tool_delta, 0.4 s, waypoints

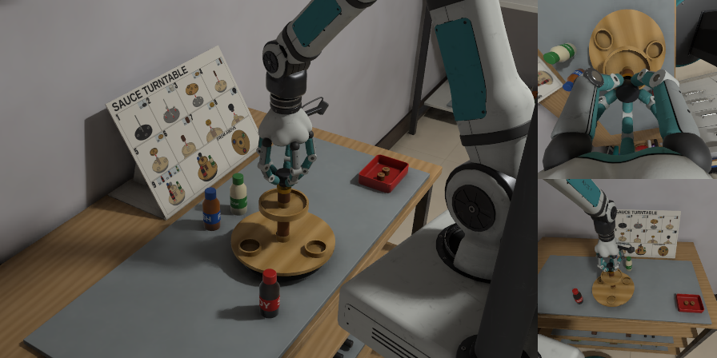R 34 715 1111, 0 100 0, -25 0 -97, 31, tips 0 -23 146, 22 -7 147, 14 19 147, -14 19 146, -22 -7 147. Base. Camera 931, 0 55 84, 100 0 0

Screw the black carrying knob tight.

R500500500500500592484t500512494i483506490m488485490r511485490l519506490 B500500500
